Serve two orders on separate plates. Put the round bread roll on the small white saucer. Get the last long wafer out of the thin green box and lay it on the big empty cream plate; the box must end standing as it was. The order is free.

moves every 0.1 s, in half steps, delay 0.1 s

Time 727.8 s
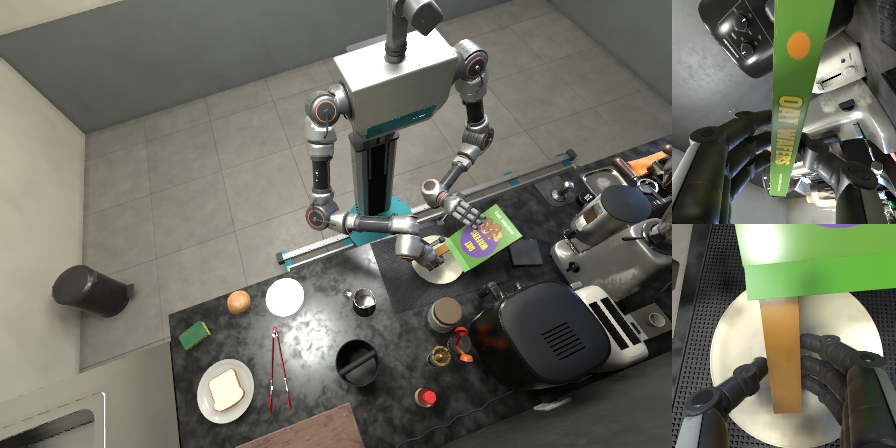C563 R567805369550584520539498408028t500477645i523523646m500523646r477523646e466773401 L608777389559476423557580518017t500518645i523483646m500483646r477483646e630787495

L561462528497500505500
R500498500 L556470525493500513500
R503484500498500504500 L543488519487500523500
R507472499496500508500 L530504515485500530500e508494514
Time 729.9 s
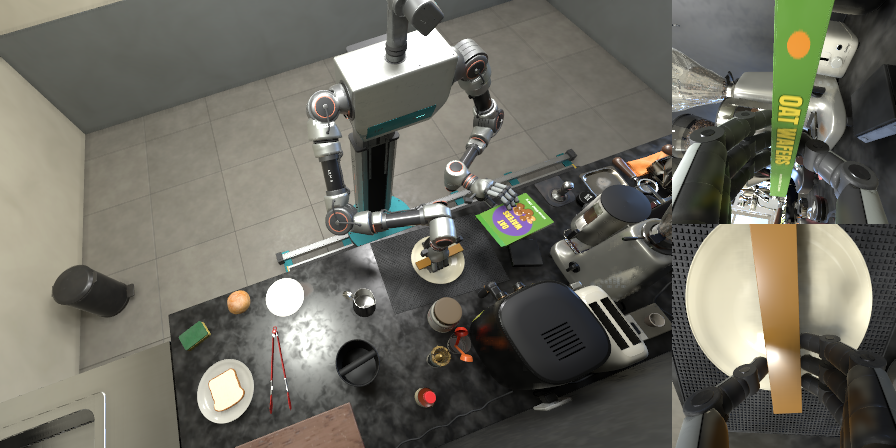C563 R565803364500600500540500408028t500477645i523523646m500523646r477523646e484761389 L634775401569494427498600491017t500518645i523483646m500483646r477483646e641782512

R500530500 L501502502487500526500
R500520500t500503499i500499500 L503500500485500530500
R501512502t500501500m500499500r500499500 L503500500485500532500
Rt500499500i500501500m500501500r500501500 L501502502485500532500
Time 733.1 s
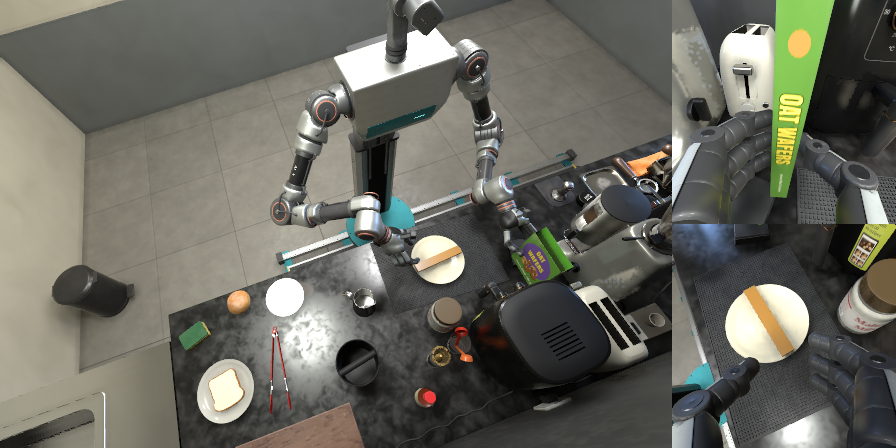C563 R542772360561579495492500400048t500467645i523532647m500532646r477532646e436760399 L641783361528531409404500470017t500518645i523483646m500484646r477483646e637784495

L523520423500498500500e493492434
L525522416498498501500e487490429
R500500500 L523522423e482490433
L520524433e483490440
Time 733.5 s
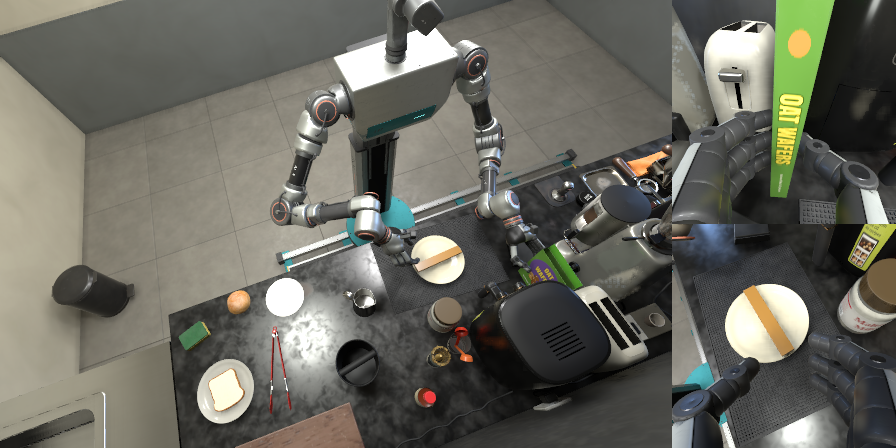C563 R542772360561579495492500400048t500467645i523532647m500532646r477532646e436760399 L645786346529530409405500470017t500518645i523483646m500484646r477483646e635783481

L518526439e481488444
L518528442
L517528448
L515528458e457496455
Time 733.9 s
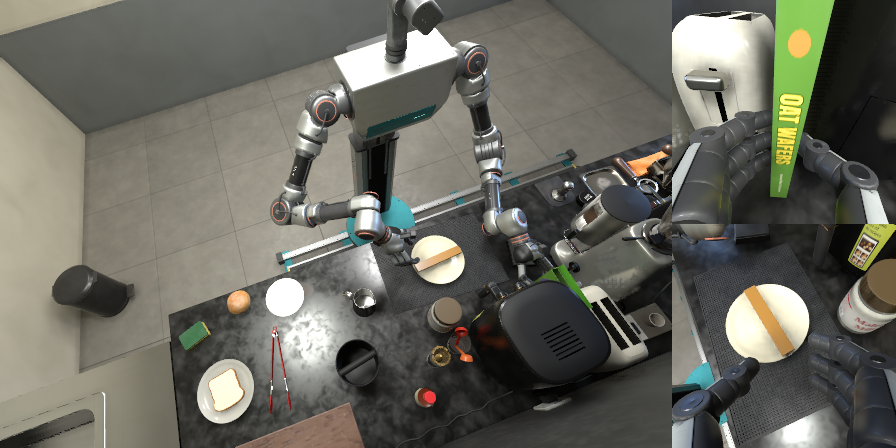C563 R541772361561579495492500400048t500467645i523532647m500532646r477532646e436760399 L650792332529530409405499470017t500518645i523483646m500484646r477483646e630780468

L508526475e459500471
L501520492t500497499i500501500m500502499r500501500e477502487
L500512500t500499500m500501500e490502497
Lt500501500i500499500m500499500r500499500e497502500
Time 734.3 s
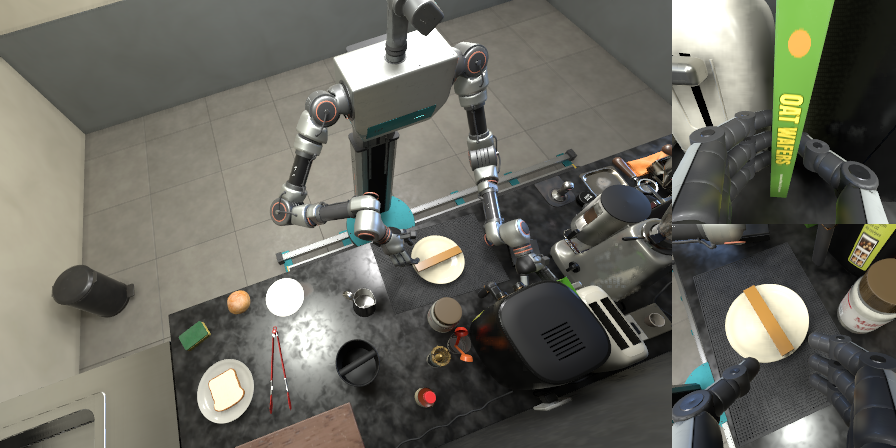C563 R541772360561579495492500400048t500467645i523532647m500532646r477532646e436760399 L652798325529530409405500470017t500518645i523483646m500484646r477483646e624779461

Lt500502500i500499500m500499500r500499500
Lt500502500i500498500m500498500r500498500
Lt500503500i500497500m500497500r500497500
Lt500506500i500494500m500494500r500494500
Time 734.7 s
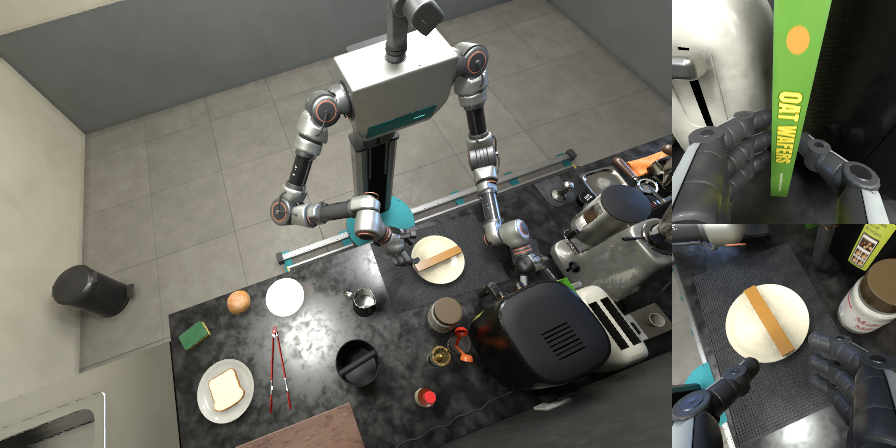C563 R541772360561579495492500400048t500467645i523532647m500532646r477532646e436760399 L652798326529530409405499470020t500520645i523482646m500482647r477482646e623780461

Li500495500r500496500
hold
Lr500499501
hold
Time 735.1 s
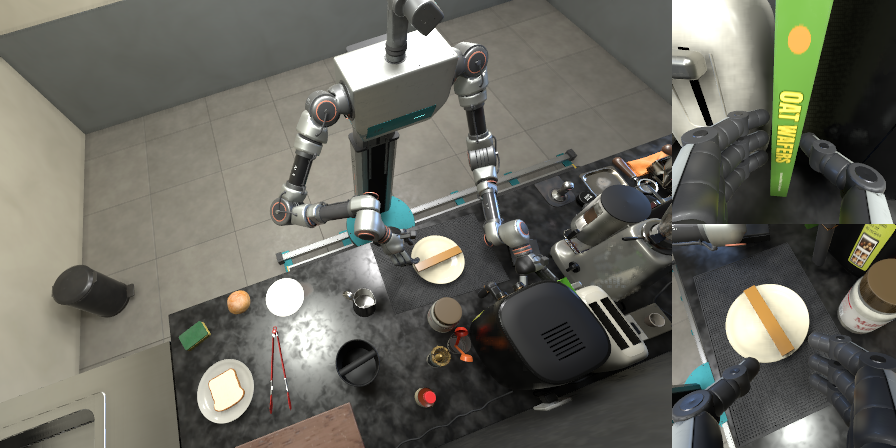C563 R541772361561579495492500400048t500467645i523532647m500532646r477532646e436760399 L652798326529530409405499470030t500525645i523477646m500477647r477477646e623780461

Lr500499500
hold
hold
L493500521
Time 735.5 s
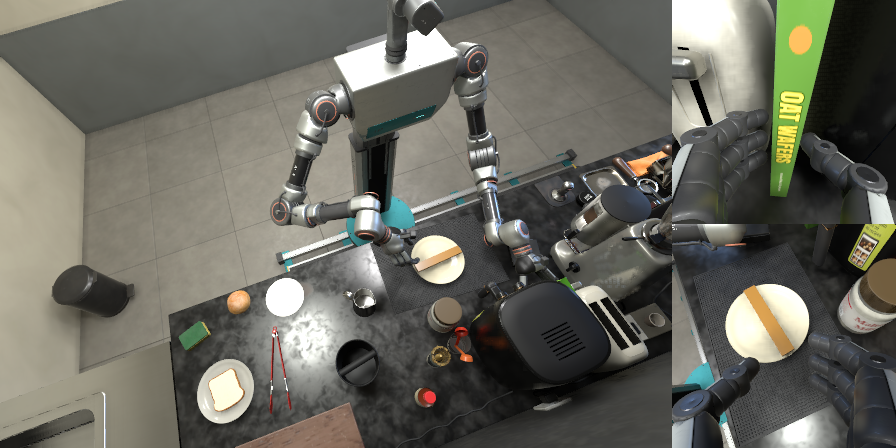C563 R541772360561579495492500400048t500467645i523532647m500532646r477532646e436760399 L652798326529530409405499470031t500525645i523476646m500476647r477476646e623780461

L488502540t500497500i500502500m500503500r500502500
L487506544502502499500t500495500i500504500m500505500r500504500
L487508541504506499500t500495500i500504500m500505500e528508544
L489514534510512503500t500495500i500504500m500505500r500504500e557494539
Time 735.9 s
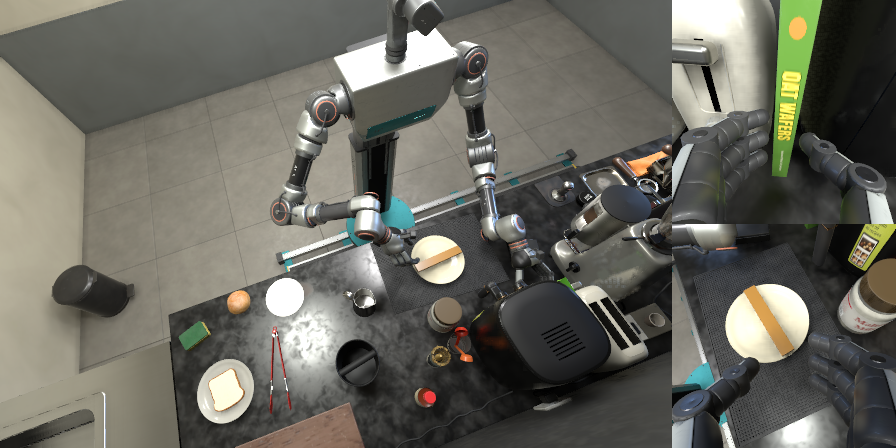C563 R541772361561579495492500400048t500467645i523532647m500532646r477532646e436760399 L650799332528531409405500470028t500524645i523478646m500478647r477478646e624783468

L491524527517518505500t500495500i500504500m500505500r500504500
L492524519515518503500t500495500i500504500m500505500r500504500
L494520512510514503500t500495500i500504500m500505500r500504500
L497518502507508502500t500495500i500504500m500505500r500504500
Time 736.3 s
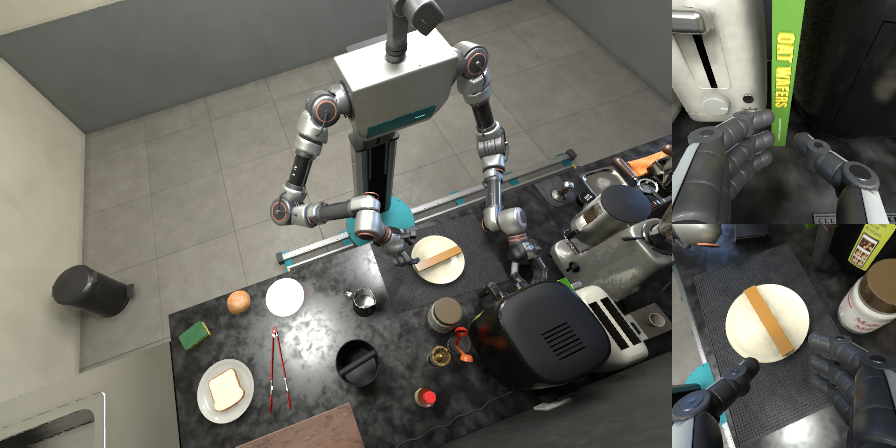C563 R542772360561579495492500400048t500467645i523532647m500532646r477532646e436760399 L647803339518540410402501481017t500518645i523482646m500484647r477482646e637780475

L501516494t500495500i500504500m500505500r500504500
Lt500495500i500504500m500505500r500504500
L503502495t500495500i500504500m500505500r500504500
L506500485t500495500i500504500m500505500r500504500
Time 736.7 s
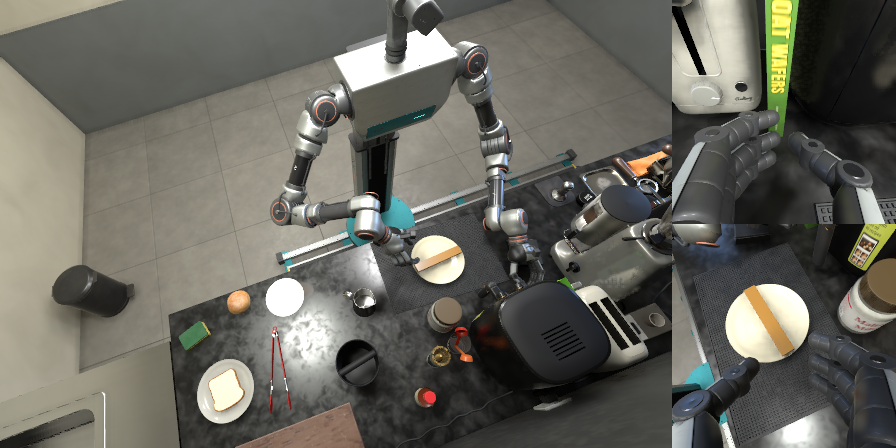C563 R541772360561579495492500400048t500467645i523532647m500532646r477532646e436760399 L647806338514542411401500484006t500513645i523487646m500489647r477487646e639779475

L507500474t500495500i500505500m500505500r500504500
L509500467t500495500i500505500r500504500
L511500466i500505500r500504500
L509500467i500504500r500504500
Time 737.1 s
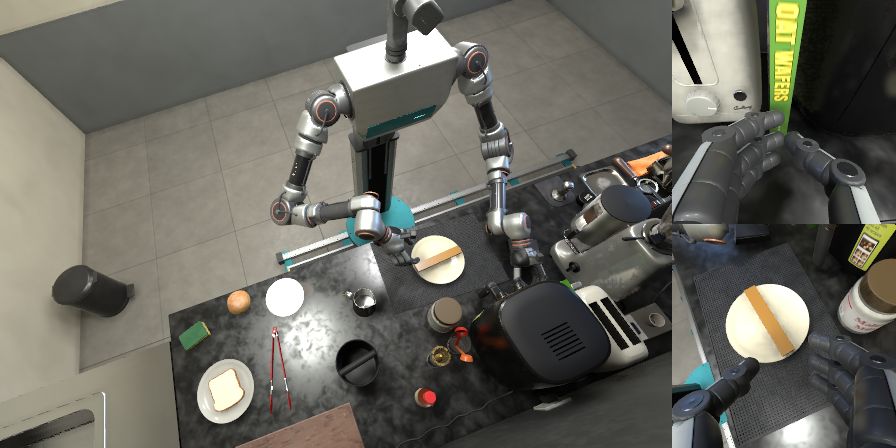C563 R541772361561579495492500400048t500467645i523532647m500532646r477532646e436760399 L648806333514542411401500484000t500508645i523492646m500493647r477491646e638777470

L509500467t500497499i500501500m500504499r500501500e497484467
L509498470t500495498i500501500m500505498r500501500e497484467
L507500474e494488474
L504500486e496492485
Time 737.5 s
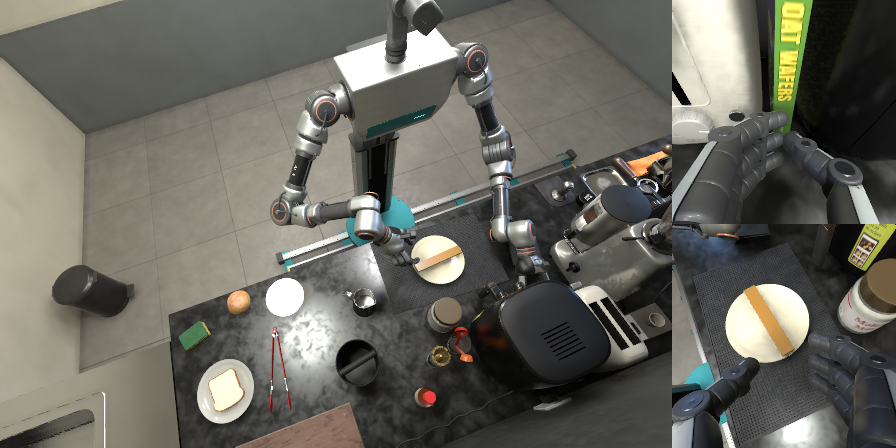C563 R541772361561579495492500400048t500467645i523532647m500532646r477532646e436760399 L651806326514542411401500484000t500507646i523495646m500493648r477494646e637774462

Le499496496
L500500500
hold
Lt500497498m500504498
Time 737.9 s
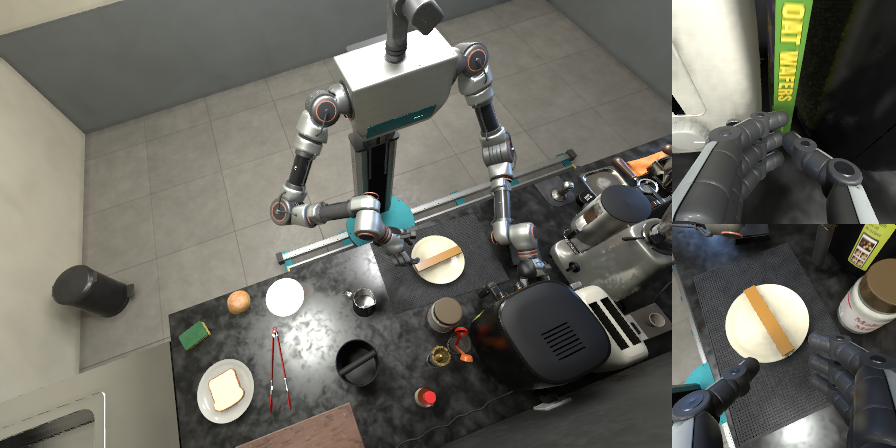C563 R541772360561579495492500400048t500467645i523532647m500532646r477532646e436760399 L651807324514542411401500484000t500507645i523495646m500493648r477494646e636773460

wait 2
Lt500496498
R493500495500504497500t500495500i500504500m500505500r500504500 L499498511
R477502477502514496500t500490500i500510500m500510500r500510500 L490492536
R460502463503524495500t500485500i500515500m500515500r500515500 L482482558t500497498
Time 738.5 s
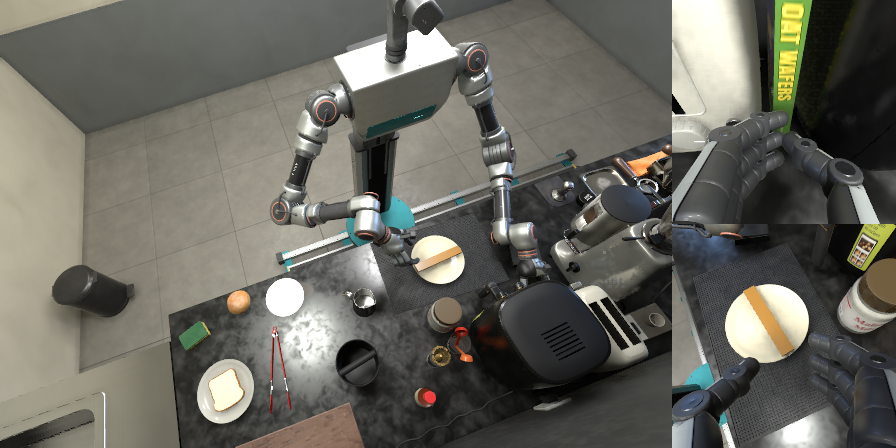C563 R541772360561579494491500400049t500466645i523533647m500532646r477533646e435760400 L651806325514543411401500484000t500507645i523495646m500493648r477494646e637773461

R449502452504532492500t500482500i500518500m500518500r500518500 L478476572e529518572
R440502448504534492500t500481500i500519500m500519500r500519500 L479466573501498502500t500499499i500498500m500502499r500498500e536510571
R435502447503536495500t500482500i500517500m500517500r500517500 L482450571504498502500t500512502i500486502m500489501r500486502e541498562
R429502447503536495500 L484434564506498501500t500529501i500473501m500471500r500472501e544488549
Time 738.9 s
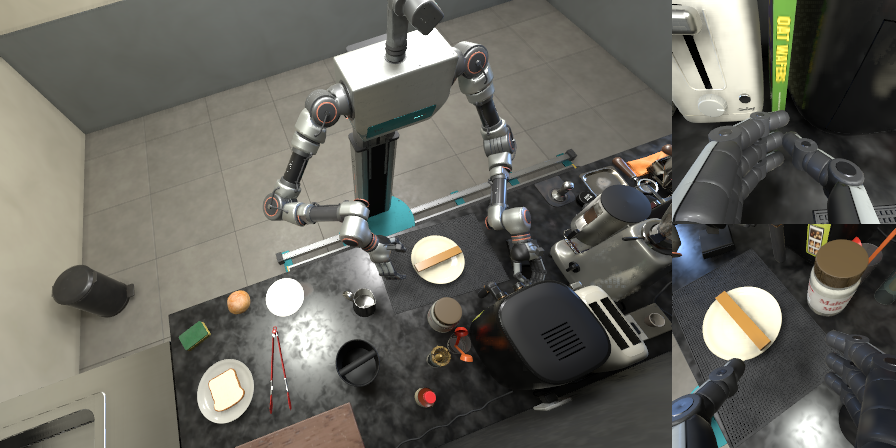C563 R530772350563576483469504405085t500449645i523551647m500551647r477551647e428760404 L647801340515543411401500483000t500507645i523495646m500493647r477494646e643777476

R423502452502536493500 L488422558508496501500t500533500i500469500m500467499r500468500e545480533
R415502455502538496500 L491414556510494503500e545474521
R408500458503538498500 L491410553510496503500t500519499i500483499m500485499r500485499e541472513
R405500461502536499500 L493412552511496501500e538472506
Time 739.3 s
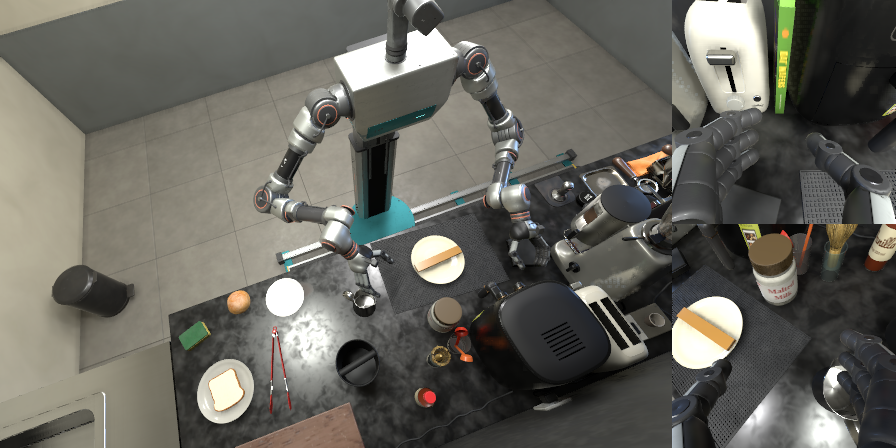C563 R513773338559574468444509417107t500438645i523562647m500562647r477562647e419758411 L644784353517548414402500480053t500535646i523467647m500464647r477464647e652773484

R401502466502534499500 L494414551511494501500t500506500m500497500e534472498
R398500471500534500500 L493420546508494501500e529472495
R396500478498534501500 L493438536507496502500
R395500484500532503500 L497458522506498501500
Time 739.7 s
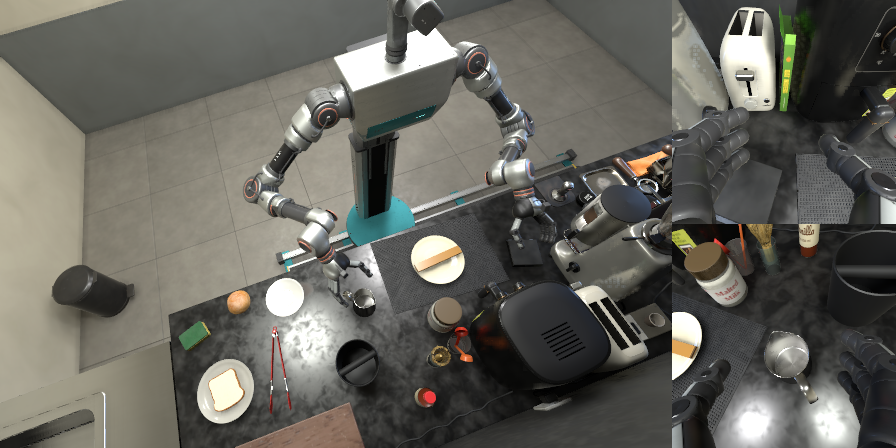C563 R491773330550574454425511435108t500437645i523562647m500562647r477562647e409754420 L642766365520554418403500476069t500544645i523458647m500457647r477458647e660767485

R396502488500532503500 L500480510
R396502491500532503500
R394500495499530506500
R395500500499528506500
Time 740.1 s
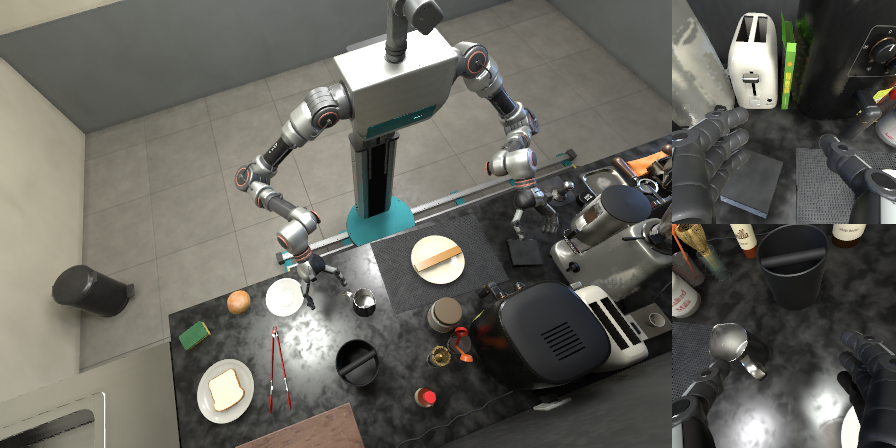C563 R467773327537574443411510455108t500437645i523562647m500562647r477562647e402751430 L642761368520556420403500475070t500544645i523458647m500457647r477458647e661765485

R395500507499526506500
R395502510498526507500
R396506511498526507500
R396512514499526508500
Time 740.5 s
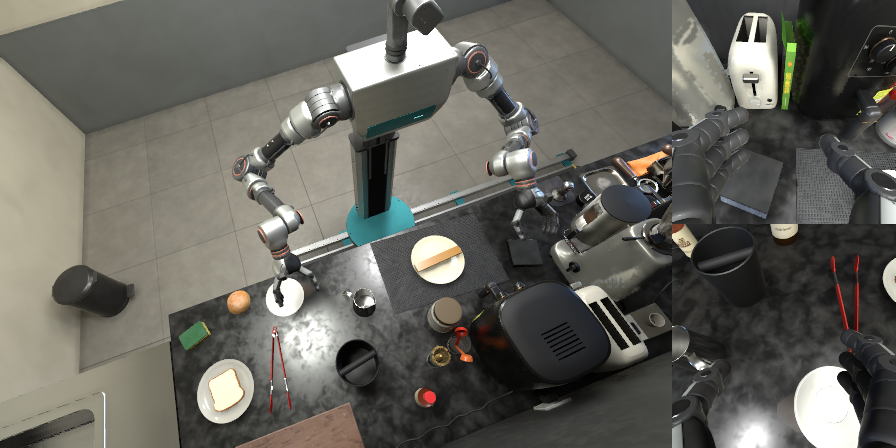C563 R443772328521574437404506474108t500437645i523562647m500562647r477562647e398751441 L642761368520556420403500475070t500544645i523458647m500457647r477458647e661765484

R396518517497526510500
R398524520497524510500e503516546
R401532523497522510500e505514545
R405538525497522510500e512520544
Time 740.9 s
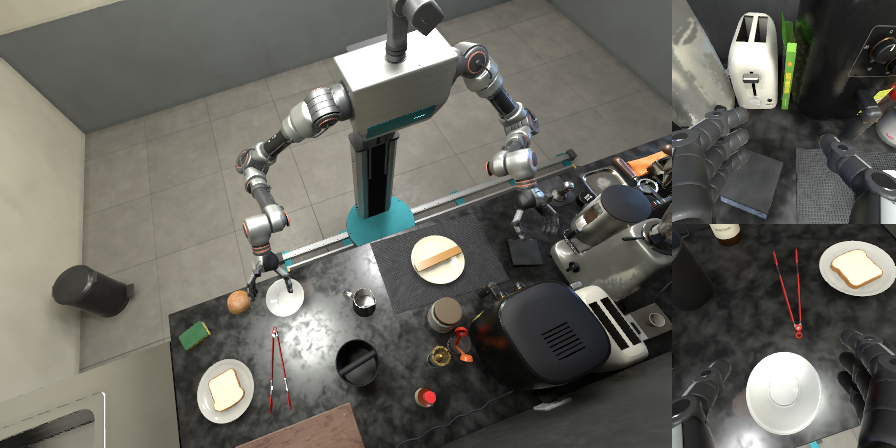C563 R420776331505574433400500492108t500437645i523562647m500562647r477562647e399754451 L642761368520556420403500475070t500544645i523458647m500457647r477458647e661765484

R407544528497522510500e515522542
R410548528497520510500e517522540
R412548527497520510500e517522535
R418544525497518510500
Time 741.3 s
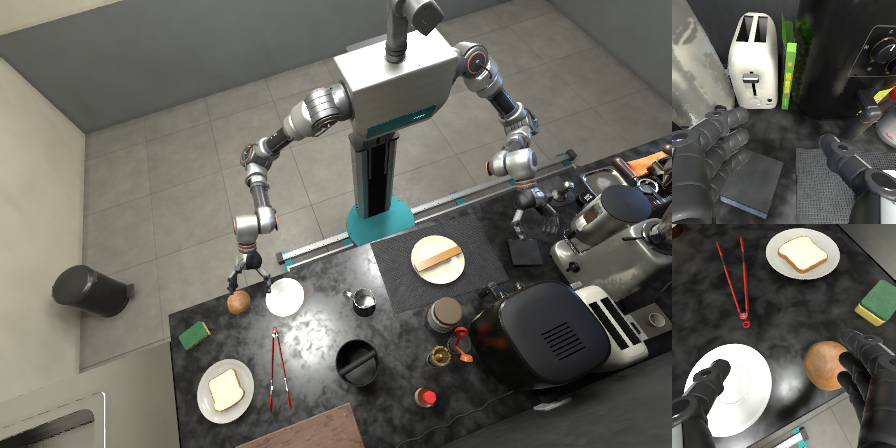C563 R398785337489572432401493508108t500437645i523562647m500562647r477562647e401759460 L642761368520556420403500475070t500544645i523458647m500457647r477458647e661765484

R437534520498514507500
R459522512498510504500
R482510507
hold
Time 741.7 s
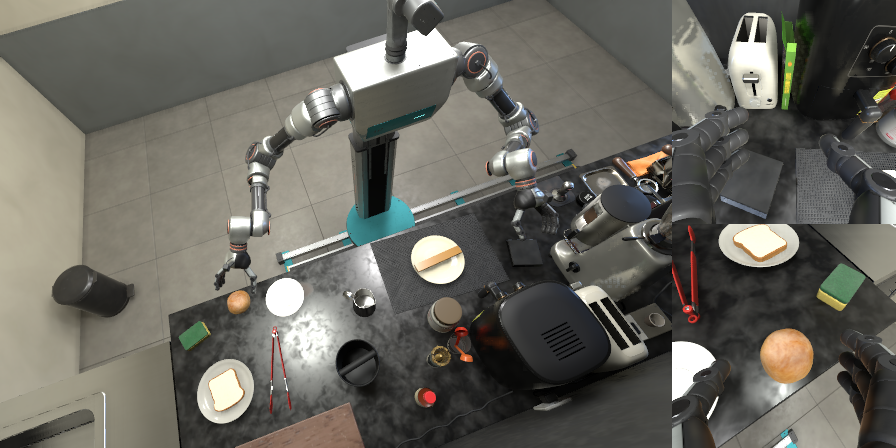C563 R384792341479570432402488519108t500437645i523562647m500562647r477562647e404762464 L642761368521556420403500475070t500544645i523458647m500457647r477458647e661765484

hold
hold
R497522490
R493542482
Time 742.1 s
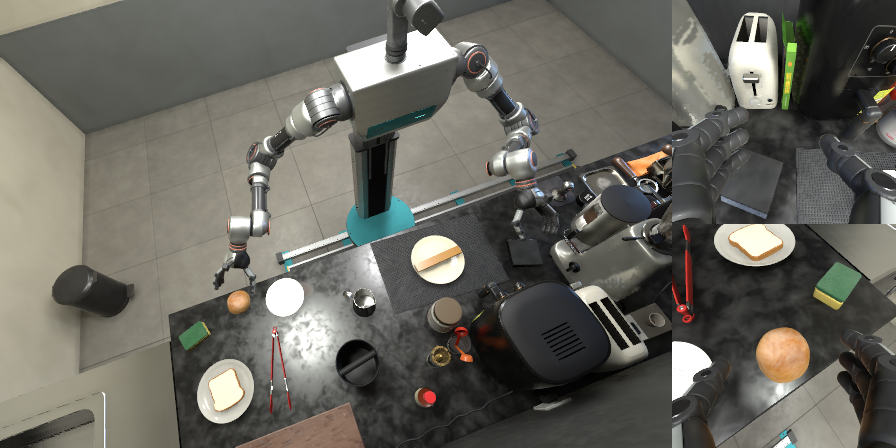C563 R383793341478570432403488519108t500437645i523562647m500562647r477562647e405762465 L642761368521556420403500475070t500544645i523458647m500457647r477458647e661766484

R491550479e511512481
R491552479t500503500i500499500m500498500r500498500e511510481
R493544482i500496500m500496500r500496500e511510481
R496532485e509510483
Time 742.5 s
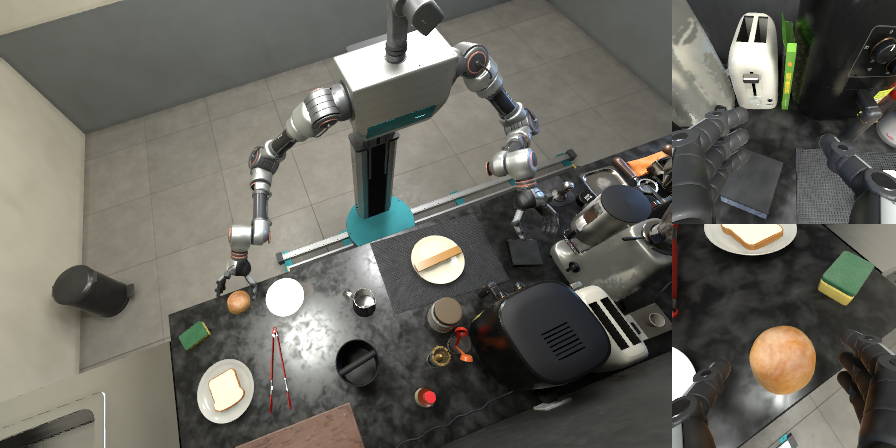C563 R381803337478570433403488519107t500437645i523562647m500562647r477562647e407765460 L642761368521556420403500475070t500544645i523458647m500457647r477458647e661765484

R494526487t500502500i500501500m500500501r500499500e508508484
R494522487t500502500i500501500m500501500e506506485 L500500500
R497514493t500498500m500500499e504504492
R500504497t500499500i500498500m500498500r500499500e503502498
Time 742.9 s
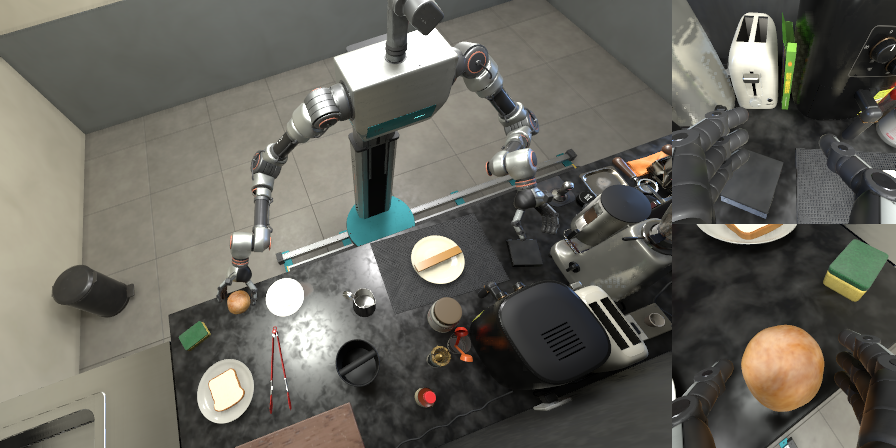C563 R380809334478570432403488519103t500440645i523560647m500560647r477559647e409766457 L642761368521556420403500475070t500544645i523458647m500457647r477458647e661765484

Rt500500501r500498500
Rt500502500i500499500m500498500
Rt500508500i500495500m500493500r500493500
Rt500511499i500489500m500489500r500488500
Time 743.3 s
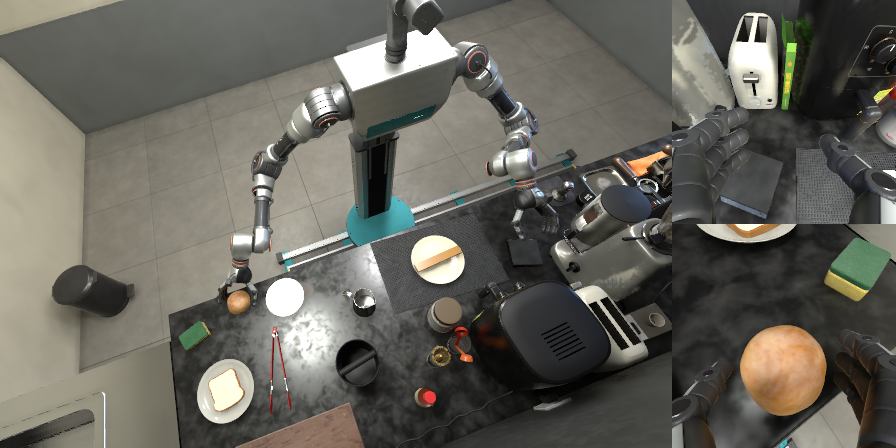C563 R380810333478570432403488519101t500439646i523559647m500558647r477558647e409767456 L642761368521556420403500475070t500544645i523458647m500457647r477458647e661765484

Rm500489500r500488500
Rt500507500i500489500m500489500r500488500
Rt500505500i500489500m500489500r500490500
Rt500506500i500490500m500495500r500495500
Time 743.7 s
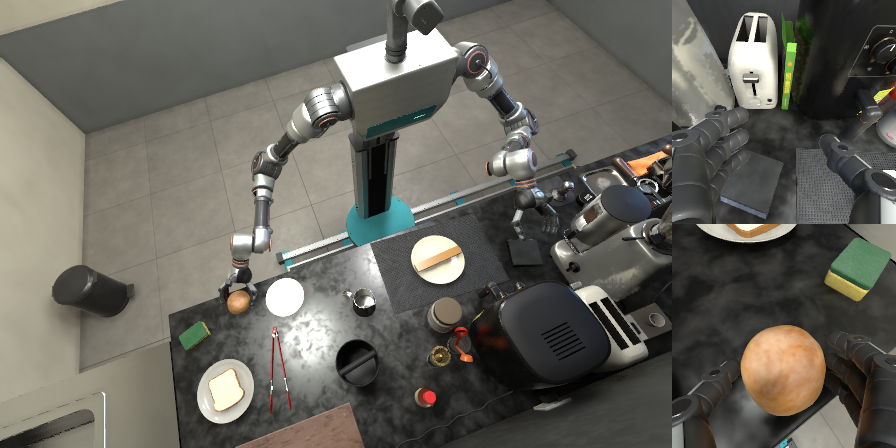C563 R380810333478570432403488519080t500449645i523548647m500547647r477546647e409767456 L642761368521556420403500475070t500544645i523458647m500457647r477458647e661765484

Rt500508500i500496500m500495500r500495500
Rt500509500i500496500m500496500
Rt500500499i500499500m500498500r500498500
Rt500499500i500498500m500497500r500497500
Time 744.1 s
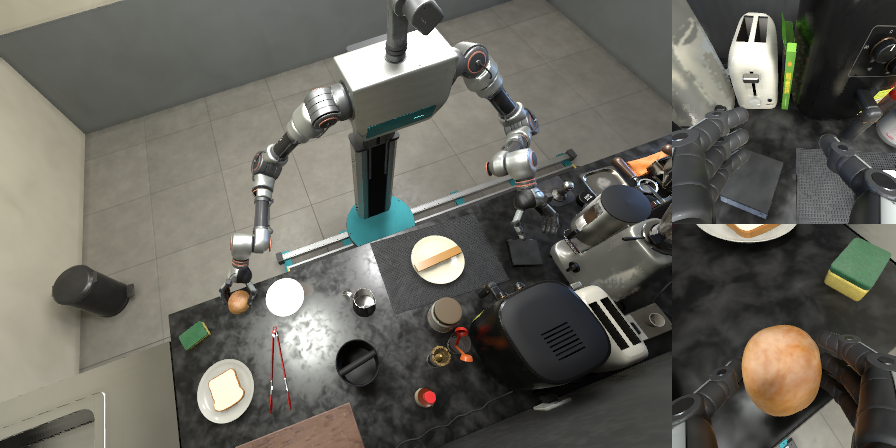C563 R380810333478570432403488519070t500454645i523540647m500541647r477540647e409767456 L642761368521556420403500475070t500544645i523458647m500457647r477458647e661765484

Rt500500499i500497500m500496500r500496500
Rt500502500
hold
hold
R500474500i500498499
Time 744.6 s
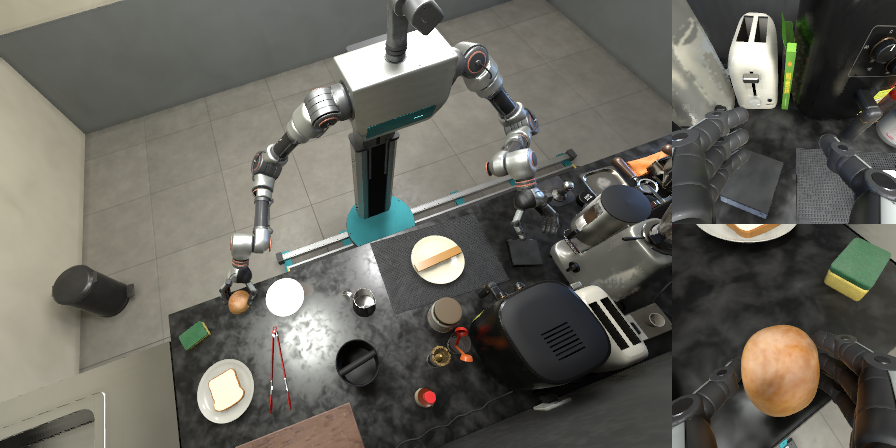C563 R380810333478570432403488519068t500453645i523537647m500539647r477538647e409767456 L642761368521556420403500475070t500544645i523458647m500457647r477458647e661765484

R500448500t500502500m500497499r500497499
R508436501500502500500
R521438501500504500500t500503500e488488502
R545454502500508500500r500498500e504504499
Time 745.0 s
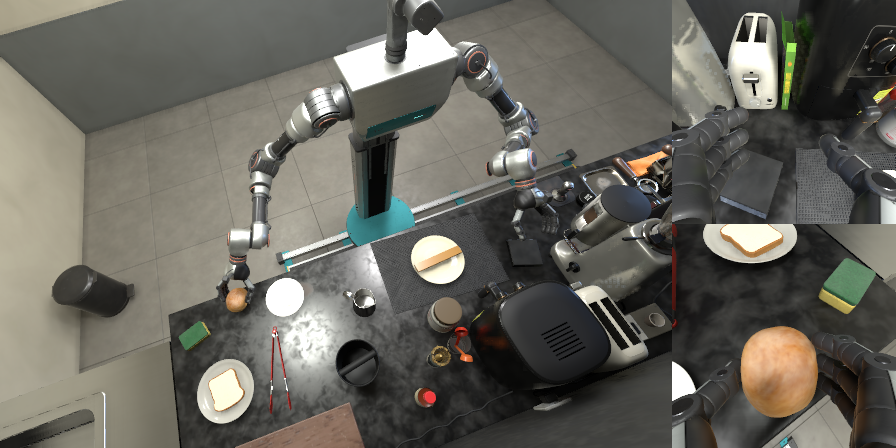C563 R382799334477570432403488520066t500453645i523535646m500537646r477536646e407765457 L642761368521556420403500475070t500544645i523458647m500457647r477458647e661765484

R571474502500512500500e523526494
R584488502500514500500e537536488
R587494503500514500500m500498500e542538485
R587496503500514500500e545536482
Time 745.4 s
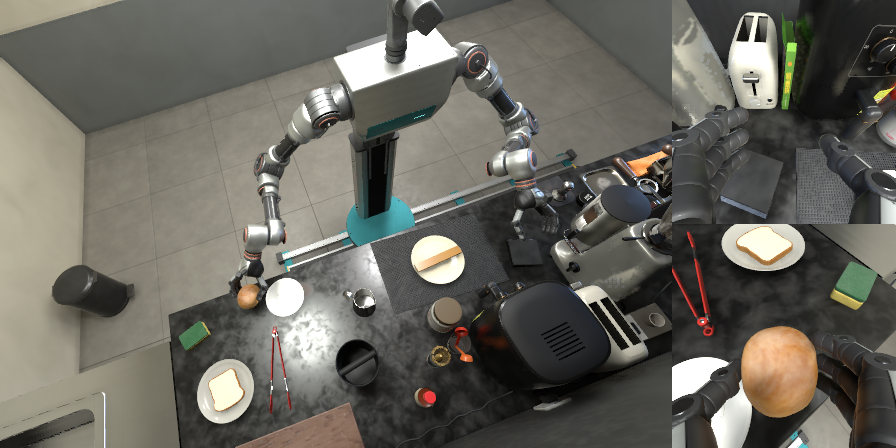C563 R397794334471570435405488529065t500454645i523535646m500537646r477536646e411769456 L642761368521556420403500475070t500544645i523458647m500457647r477458647e661766484

R585496504500514500500i500499500e547534478
R585496504500514500500e547532475
R585500504500512500500t500503500e548532474
R574508503500510500500e547528478
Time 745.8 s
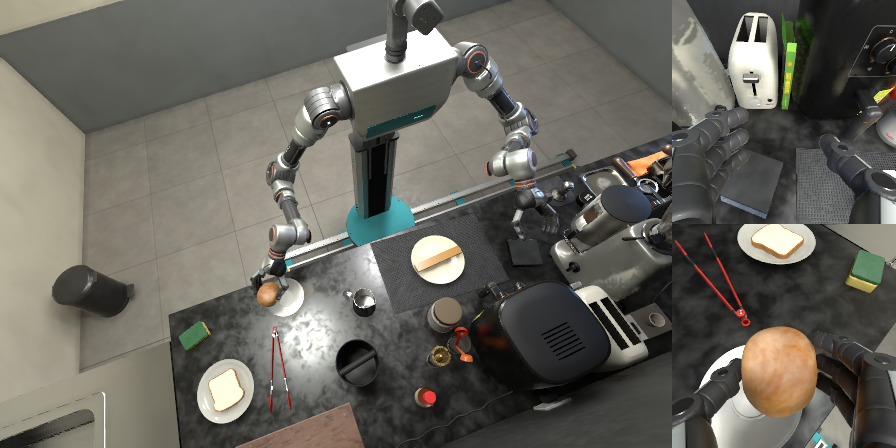C563 R416793336464570438409488540065t500454645i523534646m500536646r477536646e421776451 L642761368521556420403500475070t500544645i523458647m500457647r477458647e661765484

R555518502502508499500e540522486
R530530502502506499500r500498500e526514497
R510534500m500498500e512506506
R500524500
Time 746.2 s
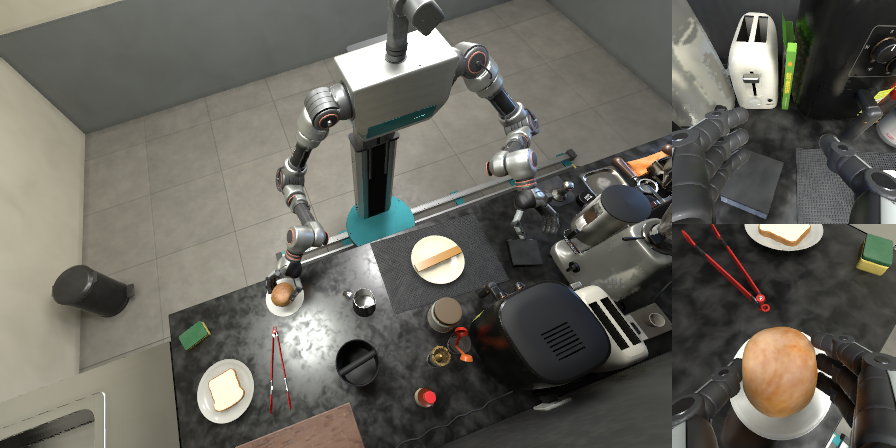C563 R426797336461570441411488545064t500455645i523534646m500536646r477535646e430781449 L642761368521556420403500475070t500544645i523458647m500457647r477458647e661766484

hold
hold
hold
R498512504
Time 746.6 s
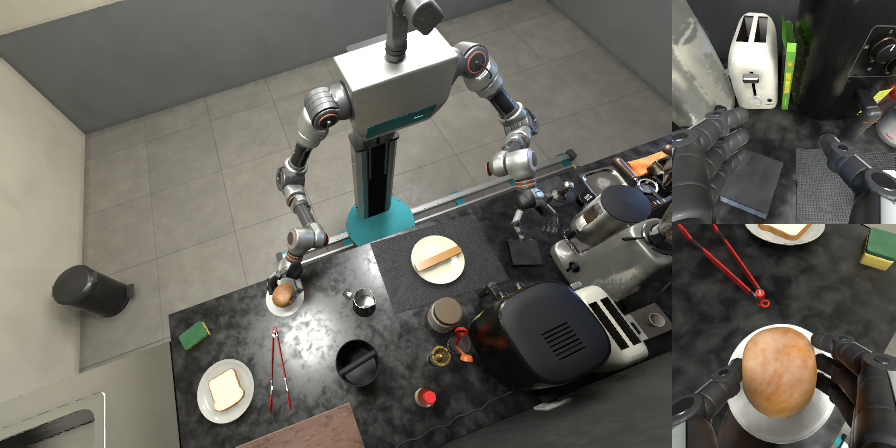C563 R426799336461570441411488545063t500455645i523534646m500536646r477535646e430782449 L642761368521556420403500475070t500544645i523458647m500457647r477458647e661765484

R498526507
R499528506
R500524503
R500522503i500499500
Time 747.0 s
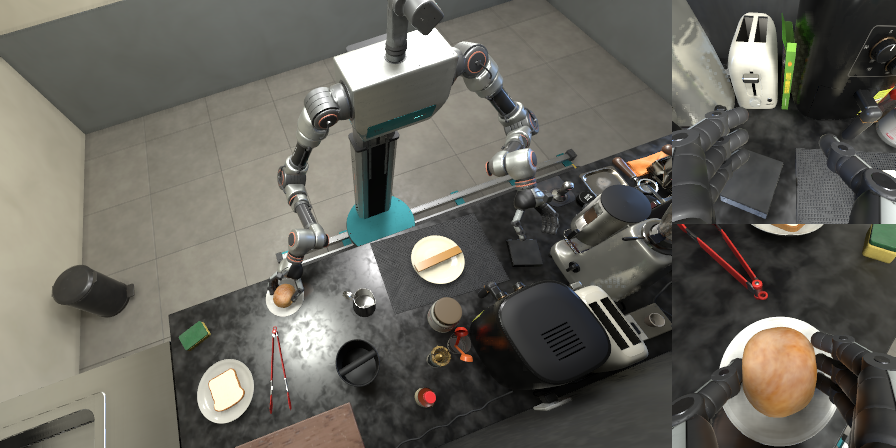C563 R425804337461570441411488544063t500455645i523534646m500536646r477535646e431782451 L642761368521556420403500475070t500544645i523458647m500457647r477458647e661765484

R501518502
R500510500t500499500i500504500m500503500r500503500
R500504500t500494501i500513501m500511501r500512501
Rt500491500i500518500m500516500r500517500
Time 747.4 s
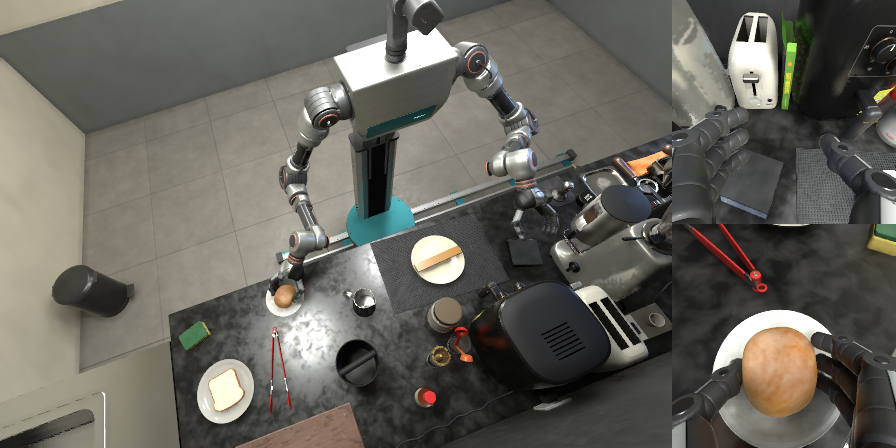C563 R425808337461570441411488544065t500455645i523535646m500537647r477536647e432783453 L642761368521556420403500475070t500544645i523458647m500457647r477458647e661765484

Rt500491500i500515500m500515500r500515500
Rm500509499
Rt500497500i500504500
Rm500501500
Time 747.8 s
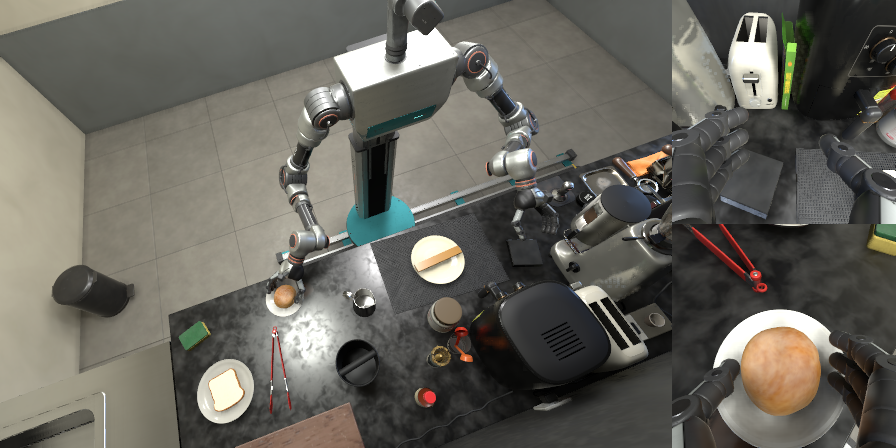C563 R426808337461570441411488544090t500446645i523552647m500553647r477553647e432783453 L642761368521556420403500475070t500544645i523458647m500457647r477458647e661765484

hold
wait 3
R502476503e488496497
R505452506e485492494
R505440509e488492492
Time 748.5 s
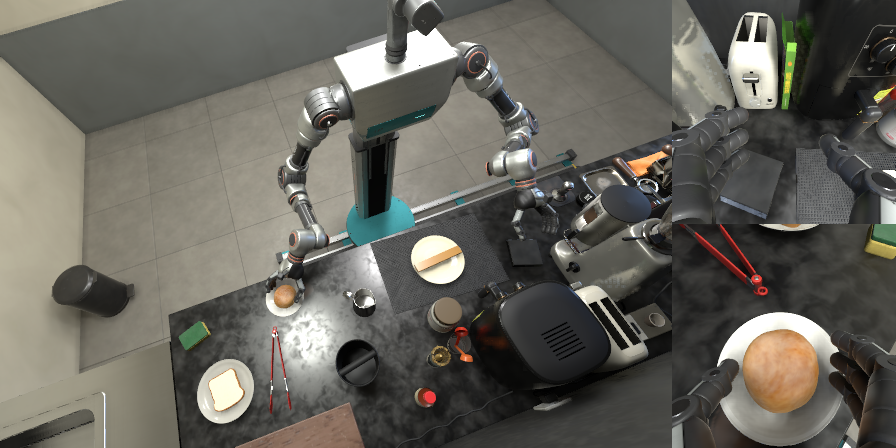C563 R426804338461570441411488544090t500446645i523553647m500553647r477553647e431783452 L642761368521556420403500475070t500544645i523458647m500457647r477458647e661766484

R505434509e489492486
R505424506e488492479
R505416506e489490470
R505414506e490488465
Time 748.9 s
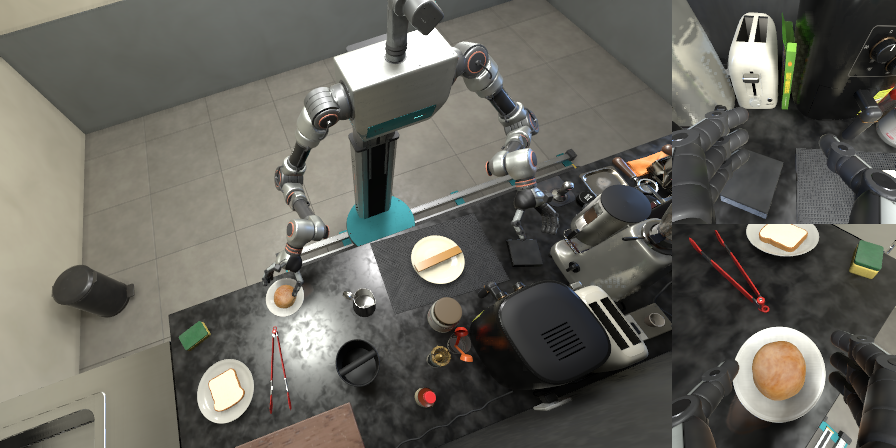C563 R427788340461570441411488544090t500446645i523553647m500553647r477553647e429781449 L642761368521556420403500475070t500544645i523458647m500457647r477458647e661765484

R504418505e490488462
R502436503e491490466
R502458503
R501478502
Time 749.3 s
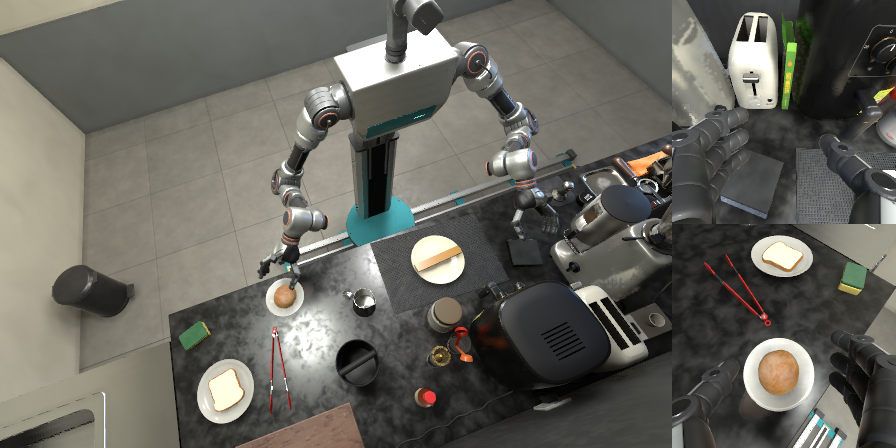C563 R428772341461570441411488544090t500446645i523553647m500553647r477553647e427778442 L642761368521556420403500475070t500544645i523458647m500457647r477458647e661765484

hold
hold
hold
hold
